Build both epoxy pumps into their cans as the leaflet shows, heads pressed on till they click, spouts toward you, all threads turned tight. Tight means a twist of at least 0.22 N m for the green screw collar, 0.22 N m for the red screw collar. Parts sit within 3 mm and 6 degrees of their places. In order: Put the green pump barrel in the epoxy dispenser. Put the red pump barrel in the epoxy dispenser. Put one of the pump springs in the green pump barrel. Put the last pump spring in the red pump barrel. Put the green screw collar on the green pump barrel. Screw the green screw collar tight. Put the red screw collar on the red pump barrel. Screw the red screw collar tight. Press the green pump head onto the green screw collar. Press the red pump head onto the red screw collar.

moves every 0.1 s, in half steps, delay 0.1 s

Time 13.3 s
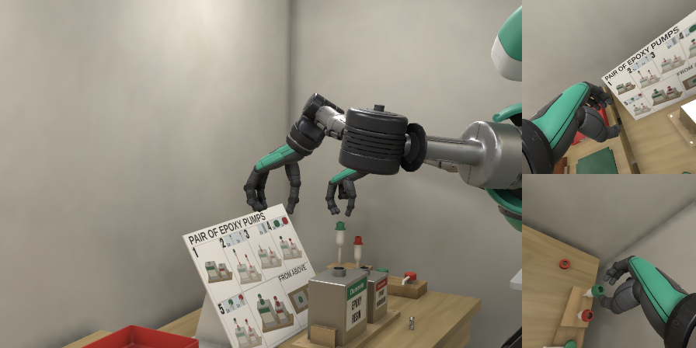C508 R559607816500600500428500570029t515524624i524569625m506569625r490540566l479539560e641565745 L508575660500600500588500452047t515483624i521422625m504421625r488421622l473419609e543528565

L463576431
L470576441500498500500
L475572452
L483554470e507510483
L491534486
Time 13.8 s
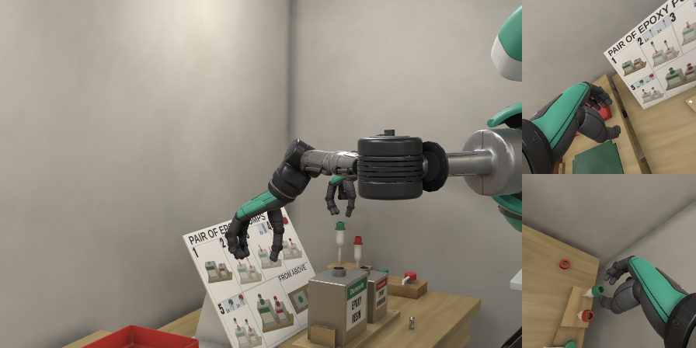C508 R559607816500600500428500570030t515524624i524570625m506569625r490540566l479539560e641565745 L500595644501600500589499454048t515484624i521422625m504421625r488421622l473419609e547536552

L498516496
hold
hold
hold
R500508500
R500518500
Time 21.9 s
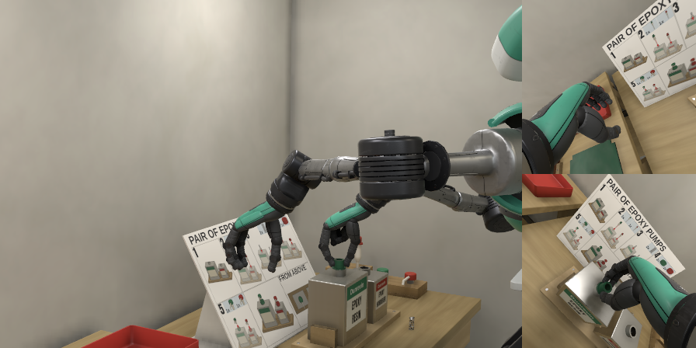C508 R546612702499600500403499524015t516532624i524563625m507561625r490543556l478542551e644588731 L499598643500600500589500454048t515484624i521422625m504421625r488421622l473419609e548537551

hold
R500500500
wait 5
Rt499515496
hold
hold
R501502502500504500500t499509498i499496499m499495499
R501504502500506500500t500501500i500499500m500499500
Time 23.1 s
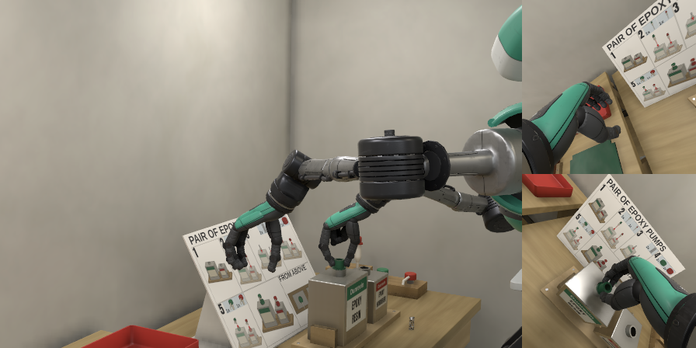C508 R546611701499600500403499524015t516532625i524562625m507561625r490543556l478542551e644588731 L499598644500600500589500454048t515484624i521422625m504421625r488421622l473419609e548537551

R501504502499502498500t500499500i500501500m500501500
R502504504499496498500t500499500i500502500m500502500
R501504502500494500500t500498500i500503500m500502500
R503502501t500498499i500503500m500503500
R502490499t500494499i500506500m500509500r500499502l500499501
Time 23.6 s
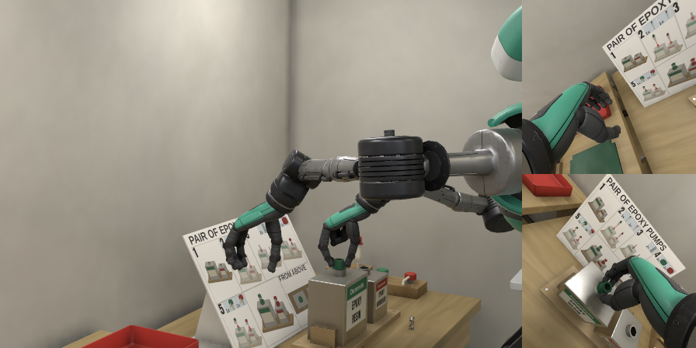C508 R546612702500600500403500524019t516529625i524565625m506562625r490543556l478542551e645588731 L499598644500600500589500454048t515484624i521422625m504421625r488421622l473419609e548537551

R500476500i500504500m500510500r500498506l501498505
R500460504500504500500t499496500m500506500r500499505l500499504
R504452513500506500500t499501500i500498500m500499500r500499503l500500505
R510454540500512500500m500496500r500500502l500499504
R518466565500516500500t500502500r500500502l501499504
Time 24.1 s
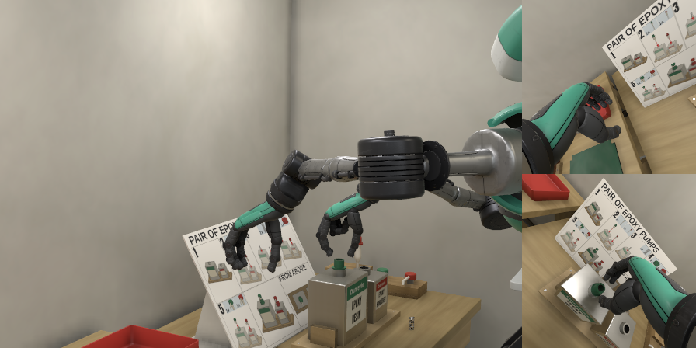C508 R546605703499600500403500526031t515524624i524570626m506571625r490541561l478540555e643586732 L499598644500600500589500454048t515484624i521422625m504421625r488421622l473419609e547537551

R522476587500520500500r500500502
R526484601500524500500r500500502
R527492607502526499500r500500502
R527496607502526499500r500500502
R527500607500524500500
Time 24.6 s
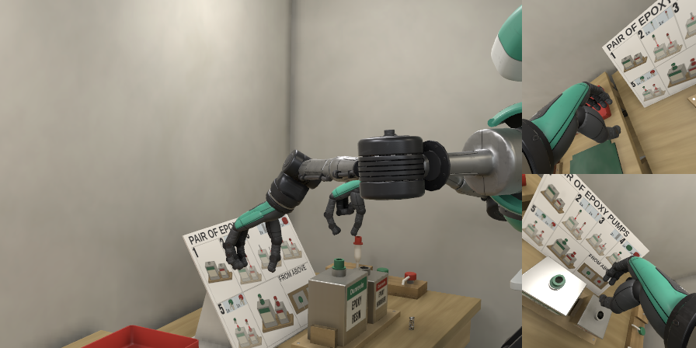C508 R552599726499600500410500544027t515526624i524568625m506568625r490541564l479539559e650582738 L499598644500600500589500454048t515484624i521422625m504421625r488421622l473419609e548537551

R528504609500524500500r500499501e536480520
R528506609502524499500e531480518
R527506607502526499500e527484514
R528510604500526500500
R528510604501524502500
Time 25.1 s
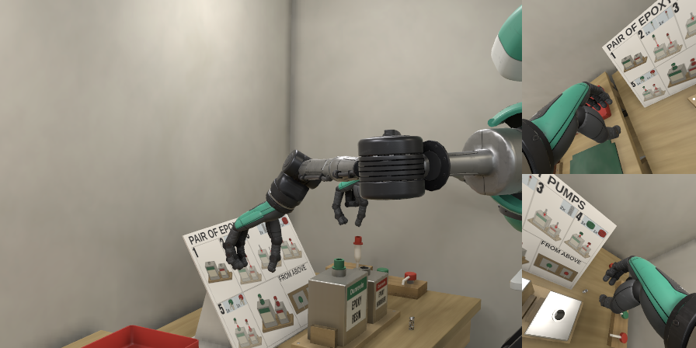C508 R558600755500600500423500563027t515526624i524568625m506568625r490540566l479539559e659577743 L499598644500600500589500454048t515484624i521422625m504421625r488421622l473419609e548536551

R527514607503524501500
R527516607502526499500
R526518605502526499500
R527522602503524501500
R527526602503524501500
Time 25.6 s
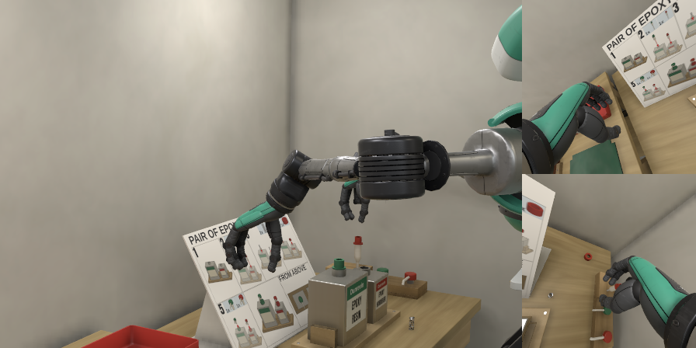C508 R565604784500600500440500580027t515526624i524568625m506568625r490540566l479539559e661575745 L499598644500600500589500454048t515484624i521422625m504421625r488421622l473419609e548536551

R525528599502524499500
R519528582500520500500
R514530562503516501500
R510526540503512501500
R506520522502508499500
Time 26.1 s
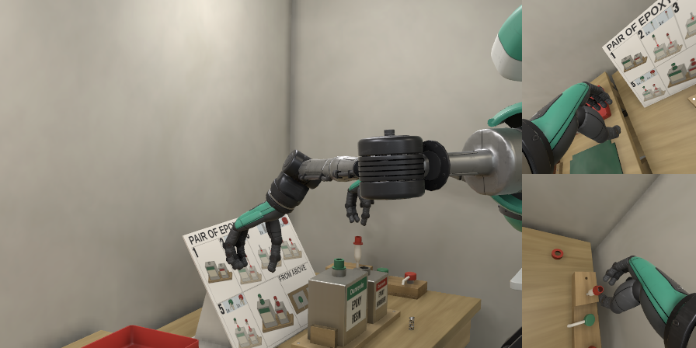C508 R570612807500600500456500590027t515526624i524568625m506568625r490540566l479539559e656574745 L499598644500600500589500454048t515484624i521422625m504421625r488421622l473419609e548536551

R503512510
R500508504500502500500
R500506500
hold
hold
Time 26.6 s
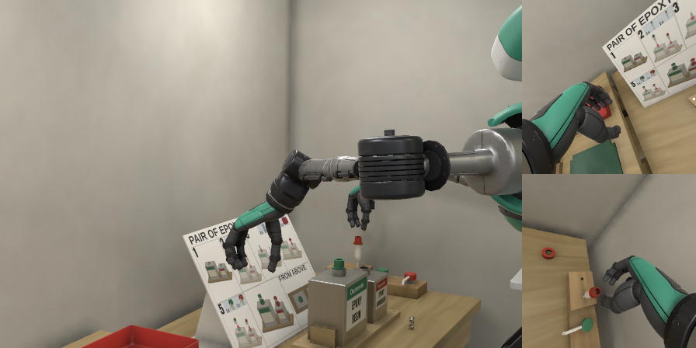C508 R571615811500600500460500592027t515526624i524568625m506568625r490540566l479539559e654574744 L499598644500600500589500454048t515484624i521422625m504421625r488421622l473419609e548536551

hold
R499508498
R498518496
R497532493
R497542493t500502500i499497500m500497500
R497538495t500505500i499495500m500495500
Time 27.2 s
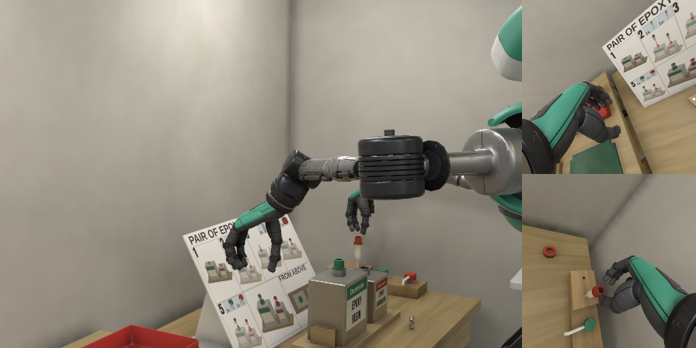C508 R570619810500600500460500592027t515526624i524568625m506568625r490540566l479539559e654575744 L499598644500600500589500454048t515484624i521422625m504421625r488421622l473419609e548536551

R499526498i500494500m500495500
Rt500504500i500494500m500495500
Rt500504500i500494500m500495500
Rt500504500i500494500m500495500
R502502499t500499500i500494500m500501500
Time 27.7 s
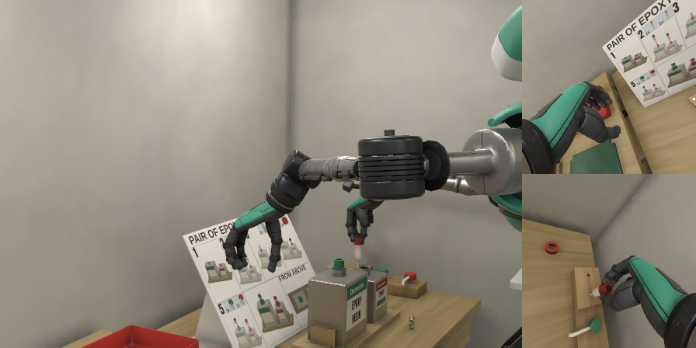C508 R570625809500600500460500592015t515530624i524560626m506561625r490540566l479539559e654577743 L499598644500600500589500454048t515484624i521422625m504421625r488421622l473419609e547536551

Rt500505499i500498499m500499499
R500502500t501511497i499496498m500497499r500500498l500500498
Rt502518494i498495497m499493497r500500497
Rt502515495l501500497
R500498500i498493497r500500497
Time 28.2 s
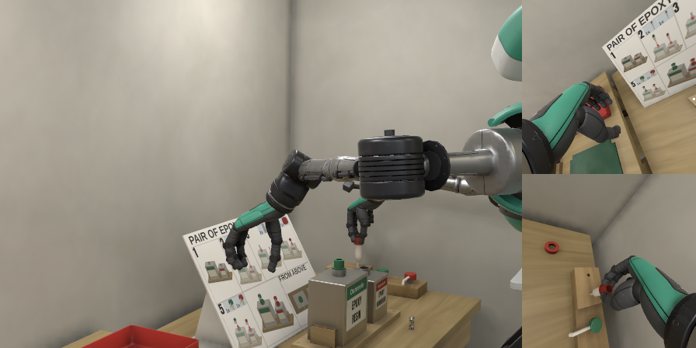C508 R570625809500600500460500592012t515532624i524558625m506560625r490540564l479539558e654577742 L499598644500600500589500454048t515484624i521422625m504421625r488421622l473419609e548536551

R500488500r500500497l501501498e505492506
R500474500l501501498
R500450500t501513496r500500497l500500498
R501432497l500500498
R499426489500496500500
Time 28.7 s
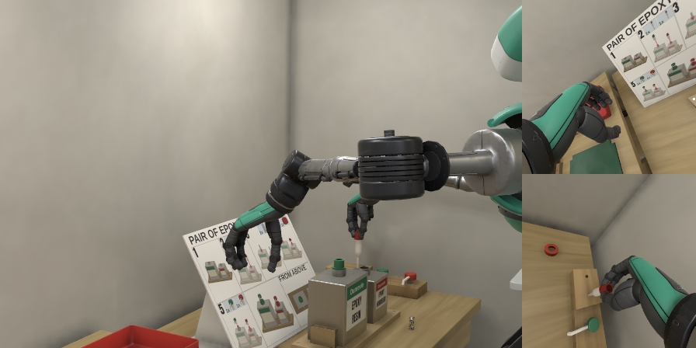C508 R570620809500600500460500592011t515533624i523558625m506559625r490540560l479540554e655575744 L499598644500600500589500454048t515484624i521422625m504421625r488421622l473419609e548537551

R497432475500490500500r500501498l500501498
R496440451500486500500
R495446429500484500500
R491454411498482501500t501514496r499501499l500501499
R491462402497482499500
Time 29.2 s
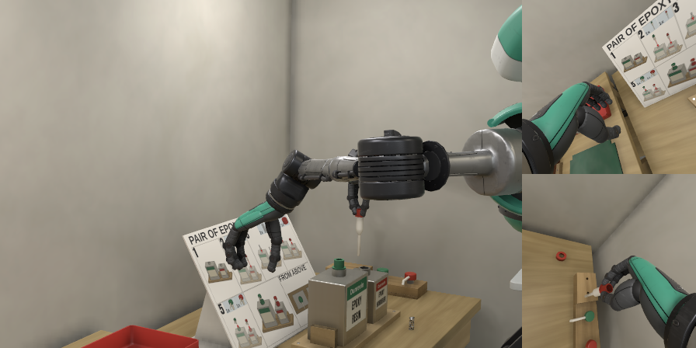C508 R569602799499600501452499587011t515533624i523558625m506559625r491541558l479541552e660573746 L499598644500600500589500454048t515484624i521422625m504421625r488421622l473419609e548537551

R491470398497480499500e521498501
R489474399500480500500t500514495r500501499
R490478396499480498500
R489482394497482499500
R488484392497482499500
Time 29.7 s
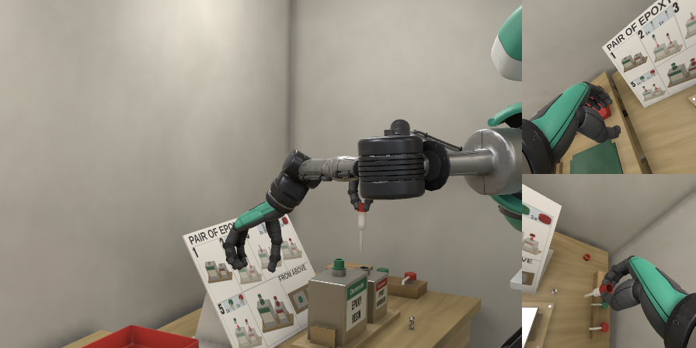C508 R568594773500600501437499578011t515533624i523558625m506559625r490542556l478542551e665573746 L499598644500600500589500454048t515484624i521422625m504421625r488421622l473419609e547536551

R488486392497480499500
R490488396498480501500
R490492401498482501500
R491494418500486500500
R494494436499488498500
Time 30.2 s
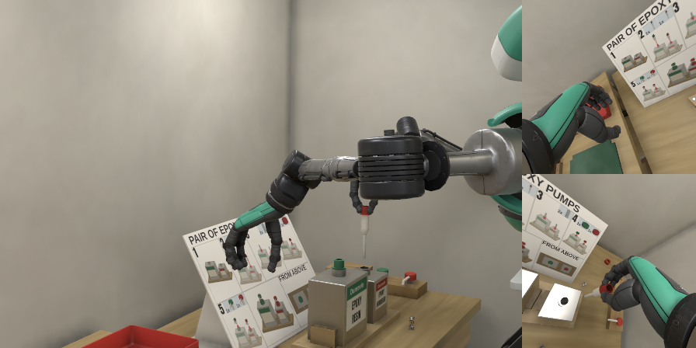C508 R566591745499600501425499566011t514533624i523558625m506560625r490542556l478542551e662577744 L499598644500600500589500454048t515484624i521422625m504421625r488421622l473419609e547536551

R494496456497492499500
R496498473498494501500
R499498485
R500498491
R499500494
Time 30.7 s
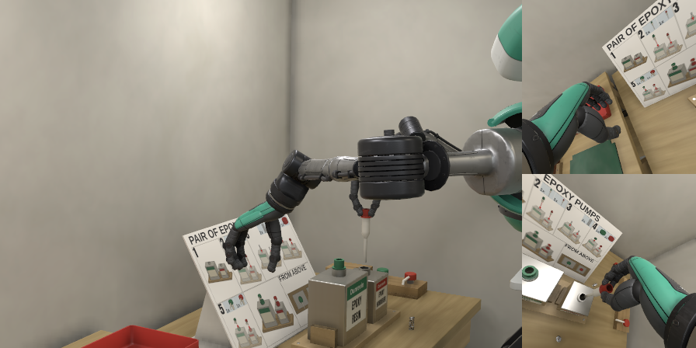C508 R565590734499600500420499560011t514533624i523558625m506560625r490542556l478542551e659578743 L499598644500600500589500454048t515484624i521422625m504421625r488421622l473419609e547536551

hold
hold
hold
R501510497
R500526496
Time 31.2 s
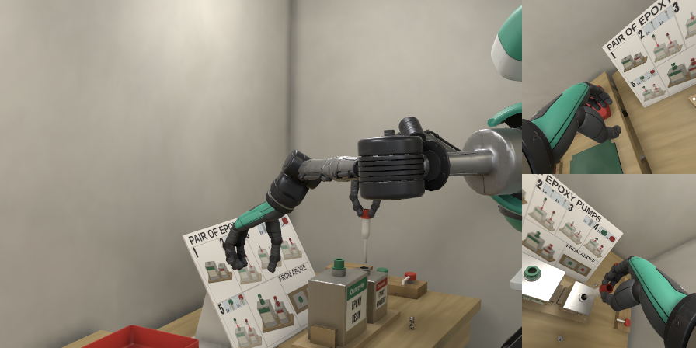C508 R564590733499600500420499560011t514533624i523558625m506560625r490542556l478542551e658579742 L499598644500600500589500454048t515484624i521422625m504421625r488421622l473419609e548536551

R498550496e516508497
R499568498
R502578499500498500500
R502576499
R502566499
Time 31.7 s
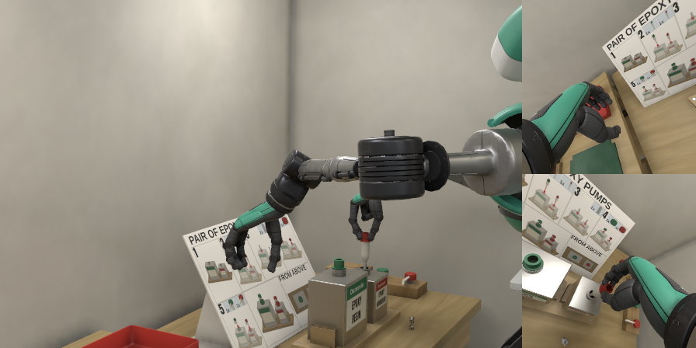C508 R564606732500600500420500560011t514533624i523558625m506560625r490542556l478542551e663582741 L499598644500600500589500454048t515484624i521422625m504421625r488421622l473419609e548537551

R502554499
R499544498
R499534498
R501528497
R501522497
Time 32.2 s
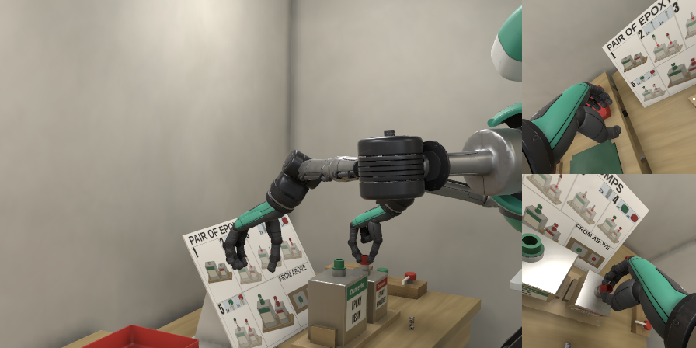C508 R564619733499600500420499560011t514533624i523558625m505560625r490542556l478542551e667585738 L499598644500600500589500454048t515484624i521422625m504421625r488421622l473419609e548537551

R502512499
hold
hold
R501502497499504498500t501507498i499496499m500496499
R501502497499508498500t500499500i500499500m500499500
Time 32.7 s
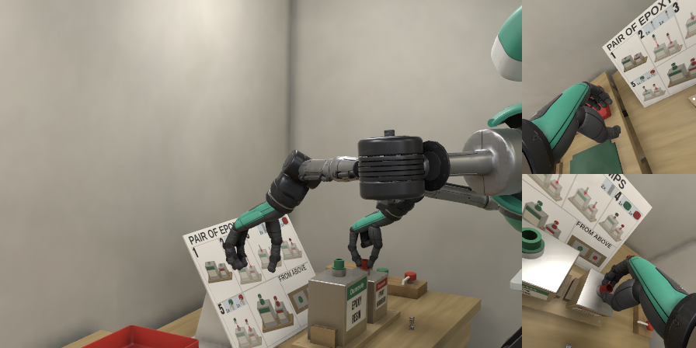C508 R564621733499600500420499560011t514533624i523558625m505560624r490542556l478542551e667586738 L499598644500600500589500454048t515484624i521422625m504421625r488421622l473419609e548537551

R502502499500502500500i500501500m500501500
R502502499500496500500t500498500i500502500m500502500
Rt500498500i500502500m500503500
R502498499499498498500t500497500i500503500m500503500
R500490500t501496500i500508500m500506501r500500503l500499501
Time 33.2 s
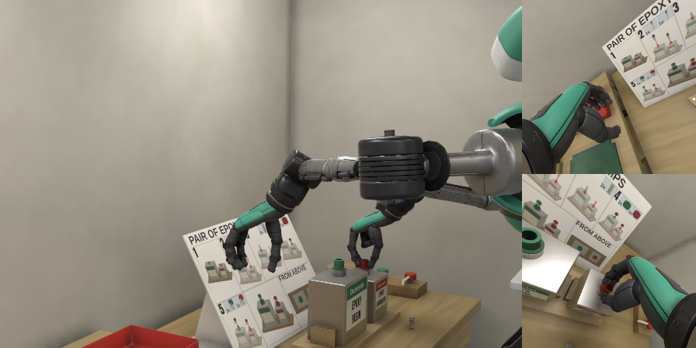C508 R564621732499600501420499560016t514530624i524561626m505562624r490542556l478542551e667586738 L499598644500600500589500454048t515484624i521422625m504421625r488421622l473419609e548537551

R500476500i500508499m501507501r500499504l500498505
R504458498i500505500m501504501r500497505l500499504
R510450493500504500500t500502501i500498500m501498501r500499508l501499507
R528462484500506500500t500504500i500497500m500498500r500499505
R548482475500508500500t500501501i500499500m500498500r500501504e532488507
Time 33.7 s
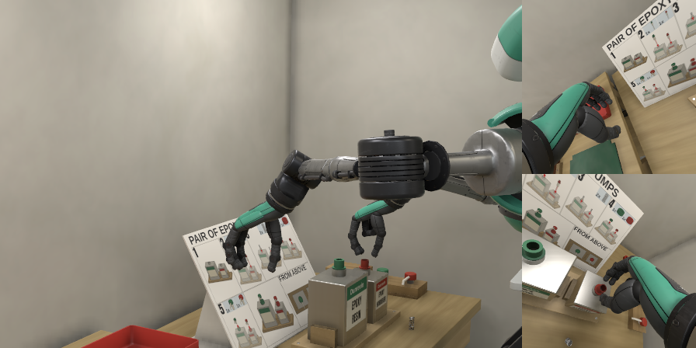C508 R566612731500600500421499562024t515528624i524567625m506567626r490540564l478540558e666584739 L499598644500600500589500454048t515484624i521422625m504421625r488421622l473419609e548537551

R568512465500512500500t500502500i500499500m500498499r500500501e551490504
R577536461500514500500t501507498i500497499m500495498r500500499l500500499
R575558462499514498500t500502500i500499500m500499500r500500501l500499500
R566568466499514498500t500499500i500499500m500500501r500500501
R553580472499514498500m500501501r500500501l500500501
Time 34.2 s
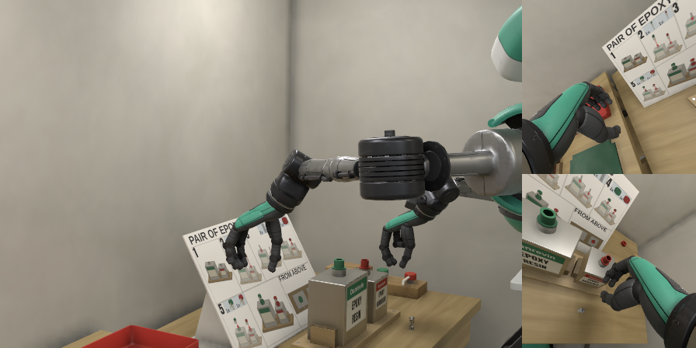C508 R584620723500600500429500570016t515533624i524564625m506563625r490540566l479539559e679583739 L499598644500600500589500454048t515484624i521422625m504421625r488421622l473419609e548537551

R541584478499514498500
R524574486500510500500
R514558493500508500500t500499500
R505540497
R502526499500504500500
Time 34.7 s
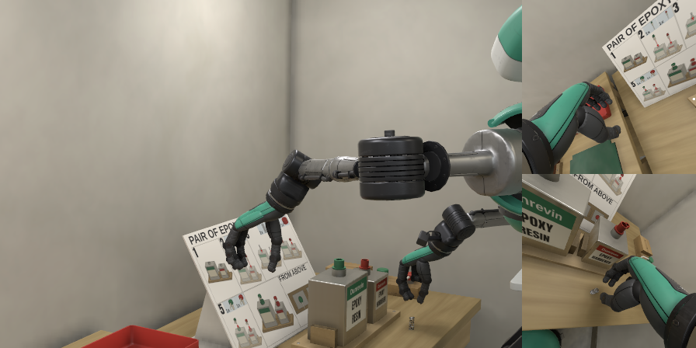C508 R592639719500600500436500577019t515530624i524564625m506564625r490540566l478539560e687586734 L499598644500600500589500454048t515484624i521422625m504421625r488421622l473419609e548537551

R500516500
R500508500
R502504499
R502502499
hold
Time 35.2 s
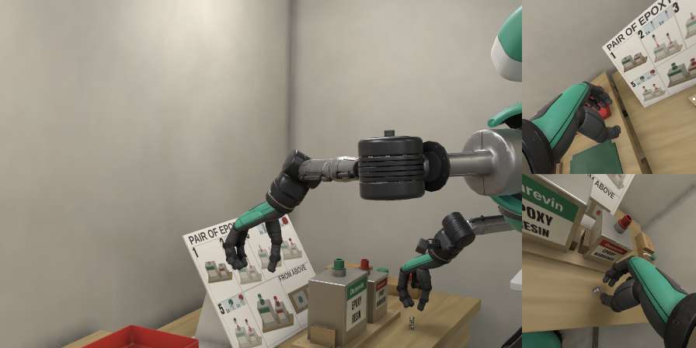C508 R592642719500600500437500578020t515530624i524564625m506564625r490540566l478539560e688587732 L499598644500600500589500454048t515484624i521422625m504421625r488421622l473419609e547537551

hold
R498508501
R497518504
R497530504
R497540504t500502500i500498500m500497500
R496536502t500504500i500496500m500495500e493506495
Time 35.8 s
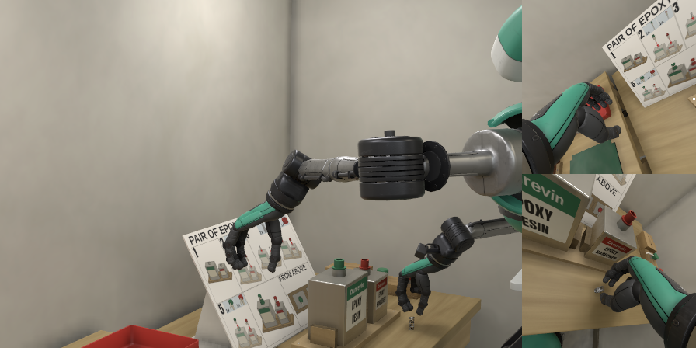C508 R592646719500600500437500578020t515530624i524564625m506564625r490540566l478539560e687588731 L499598644500600500589500454048t515484624i521422625m504421625r488421622l473419609e548537551

R498524501t500504500i500496500m500495500
R500510500t500504500i500496500m500495500
Rt500504500i500496500m500495500
Ri500496500m500495500
Rt500504500i500495500m500495500
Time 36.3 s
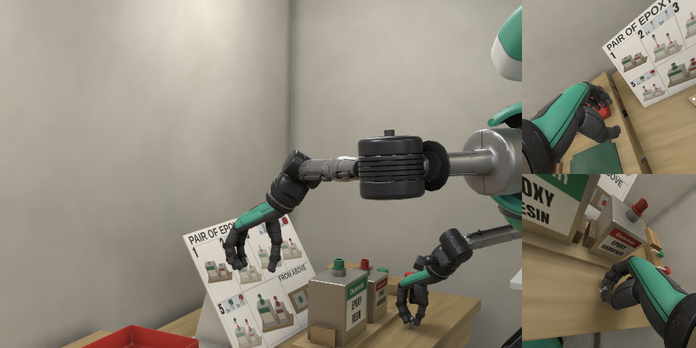C508 R591652719500600500437500578009t515534624i524559625m506557625r490540566l478539560e687589730 L499598644500600500589500454048t515484624i521422625m504421625r488421622l473419609e548537551

Rt500499500i500495500m500500499
Rt500504499i500499500m500498499r500500499l501500499
Rt501509497i499498499m500496498r500500498l501500498
Rt501510497r500500497l501500497
R500498500i499497498r500500497
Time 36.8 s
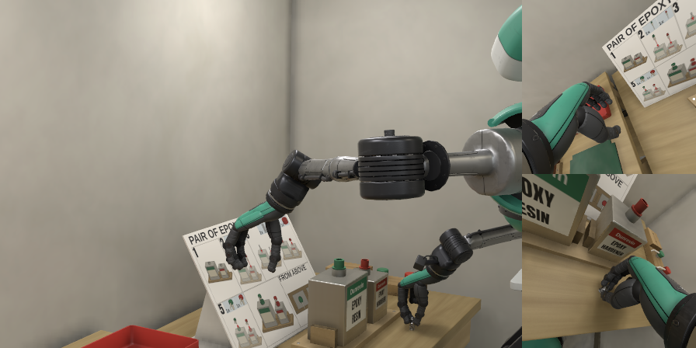C508 R591652719500600500437500578006t515535624i524556626m507555625r490540566l479539559e687589730 L499598644500600500589500454048t515484624i521422625m504421625r488421622l473419609e548537551

R500488500i499495498m499495498r500500497l501500497
R498474501t500508498r500500497
R495450498500492500500r500500497l500500498
R487430495500484500500t500509497r500500497l500500498
R472416489500478500500l500500498
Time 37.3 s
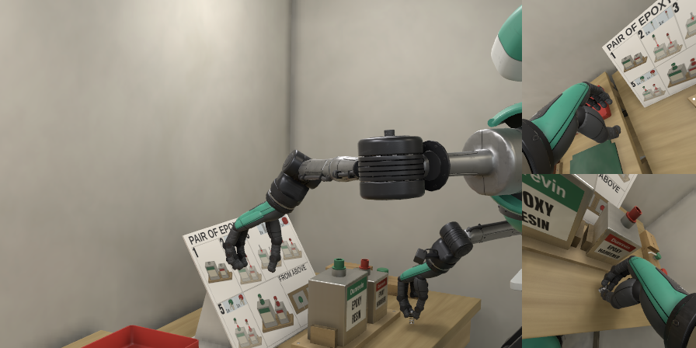C508 R591646719500600500436500576004t515536624i524556625m506554625r490540561l479539555e687588732 L499598644500600500589500454048t515484624i521422625m504421625r488421622l473419609e548537551

R457412485499476498500t500510497r500501497l500501498
R446412479499474498500i499495498l500501498
R438416477500474500500e437504512
R432422475500474500500t500510497i499494498r499501499l500501499e427506509
R427428473500474500500e417506502
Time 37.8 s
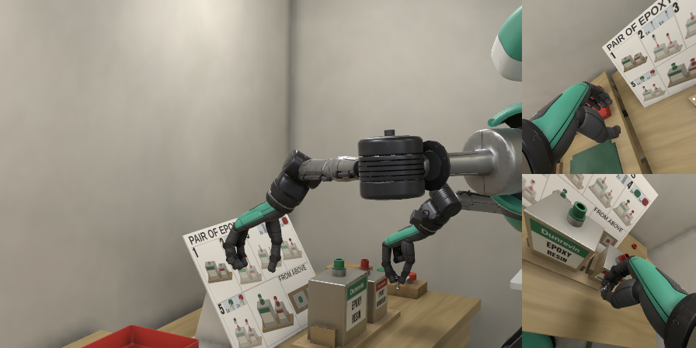C508 R580624714500600500420500560004t515537624i524557625m506554625r491541558l479540552e677587736 L499598644500600500589500454048t515484624i521422625m504421625r488421622l473419609e547536551

R424432470498472501500m500495498r499501499l500501499
R421436469498472501500t500510497i498494498r500501499l500501499
R419442470500474500500
R419450470500476500500t500511497r500502499
R432462473500480500500
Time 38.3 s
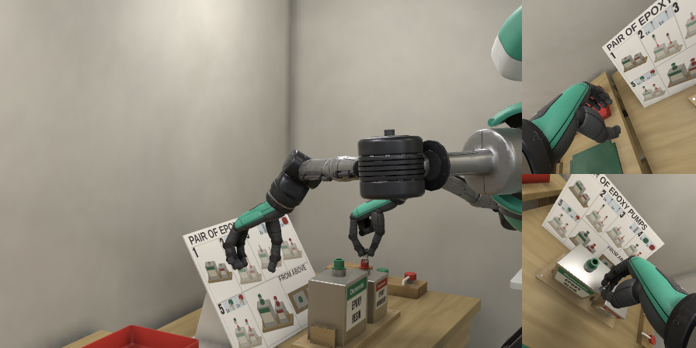C508 R559606706501600500408501538003t515537624i524557625m506554625r490542556l478542551e653587734 L499598644500600500589500454048t515484624i521422625m504421625r488421622l473419609e548536551

R446476479501484502500
R464488486499490503500
R479498493499494503500
R487504495
R493506499500498500500
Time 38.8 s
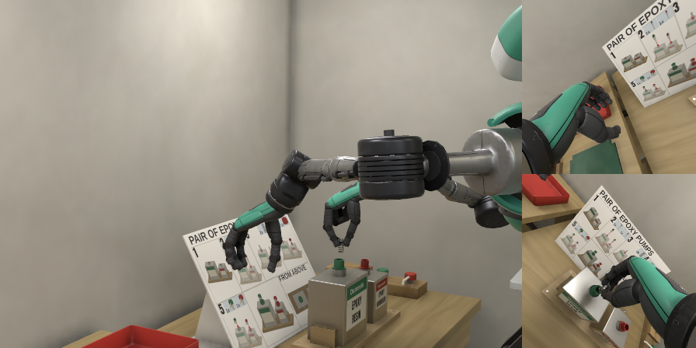C508 R546600701501600500403501526003t515537624i524557626m506554625r490543556l478542551e640585731 L499598644500600500589500454048t515484624i521422625m504421625r488421622l473419609e548536551

hold
R500502500
hold
hold
hold
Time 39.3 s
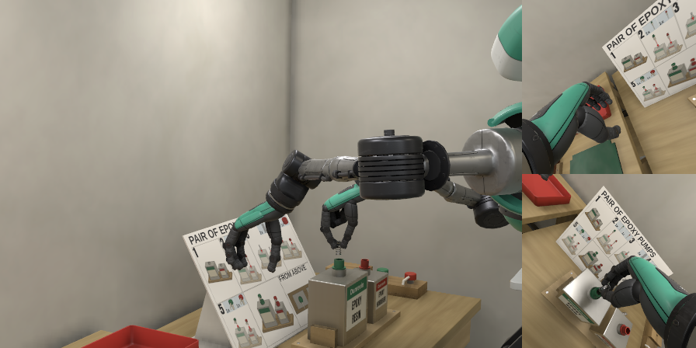C508 R545601701501600500403501525003t515537624i524557626m506554625r490543556l478542551e639585731 L499598644500600500589500454048t515484624i521422625m504421625r488421622l473419609e548536551

R502502499
R504506500
R507508501
R507508501
R503506501
R499506503
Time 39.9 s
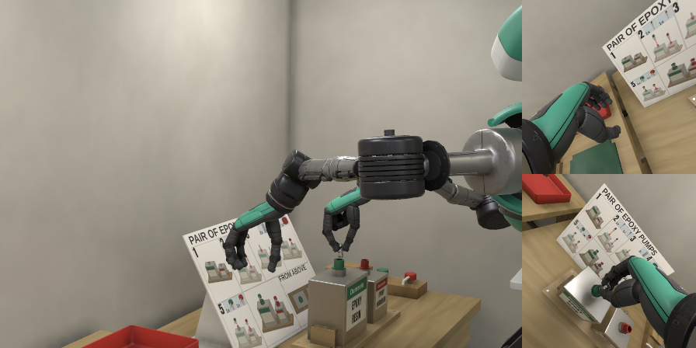C508 R546603701501600500403501525003t515537624i524557626m506554625r490543556l478542551e641586731 L499598644500600500589500454048t515484624i521422625m504421625r488421622l473419609e548536551

R497506504
R499506503
R499504503
R499504503
R501506502
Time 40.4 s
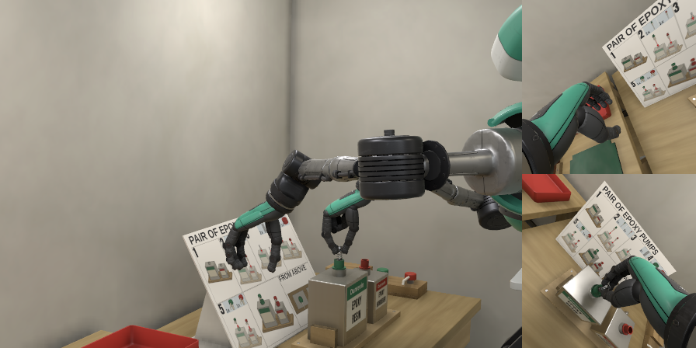C508 R546604701501600500403501525003t515537624i524557626m506554625r490543556l478542551e641586731 L499598644500600500589500454048t515484624i521422625m504421625r488421622l473419609e548536551

R500508500
R502508499t499510496i499493497m500496498
R501508497
R502508499
R502506499
